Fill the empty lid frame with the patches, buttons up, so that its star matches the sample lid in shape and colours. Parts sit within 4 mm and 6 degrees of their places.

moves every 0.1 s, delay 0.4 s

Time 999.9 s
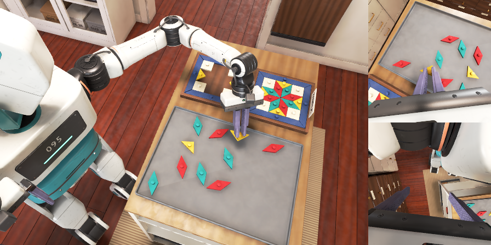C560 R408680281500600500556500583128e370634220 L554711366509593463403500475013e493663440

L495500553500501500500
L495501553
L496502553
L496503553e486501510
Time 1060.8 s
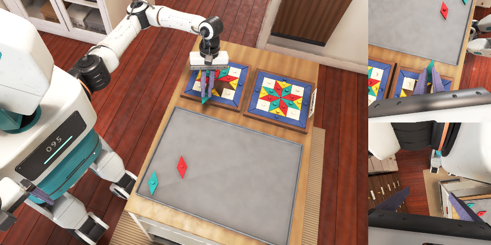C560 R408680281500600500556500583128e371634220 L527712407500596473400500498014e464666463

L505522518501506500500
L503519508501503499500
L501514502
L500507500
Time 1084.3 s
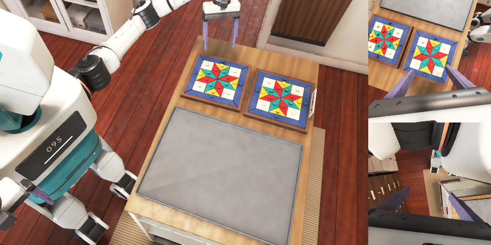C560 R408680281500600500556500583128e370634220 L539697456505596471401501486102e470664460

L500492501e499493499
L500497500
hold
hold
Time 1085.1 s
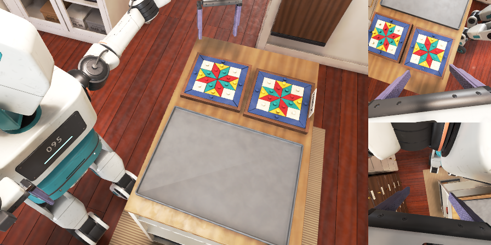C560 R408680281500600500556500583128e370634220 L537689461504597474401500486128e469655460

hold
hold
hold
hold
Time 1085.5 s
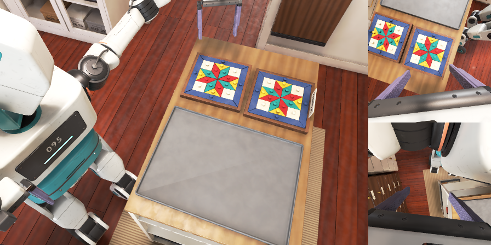C560 R408680281500600500556500583128e370634220 L537689461504597474401500486128e469655460

hold
hold
hold
hold
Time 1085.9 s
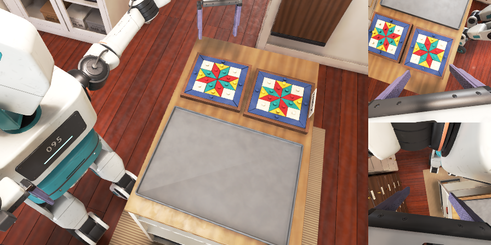C560 R408680281500600500556500583128e370634220 L537689461504597474401500486128e469655460

done
